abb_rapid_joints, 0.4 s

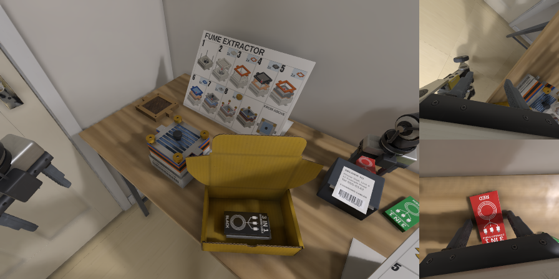R joints 80 64 -116 69 -87 48 -144, 464 -510 16, 15 -8 -98, -48 -88 0, 76. L joints 120 82 -122 143 -95 83 -49, 288 276 203, 11 0 -99, 93 -34 10, 69. Torso joints 459. Base. Head -2 47. Camera 120 -3 532, 68 -3 -73, -4 -100 0
T_ROB_R: MoveAbsJ [80.5,64.4,-116.5,68.8,-87.2,47.6,-144.5], vmax, fine, tool0;
T_ROB_R: g_MoveTo 76.3;
T_ROB_L: MoveAbsJ [120.1,82.2,-121.9,143.5,-94.8,82.6,-49.3], vmax, fine, tool0;
T_ROB_L: g_MoveTo 69.0;
Set_torso [459.3];
Set_base [0.0,0.0,0.0];
Set_head [-2.3,47.0];

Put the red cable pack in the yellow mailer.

T_ROB_R: MoveAbsJ [80.6,64.5,-116.5,69.0,-87.3,47.7,-144.4], vmax, fine, tool0;
T_ROB_R: g_MoveTo 51.3;
Set_base [0.0,0.1,0.0];
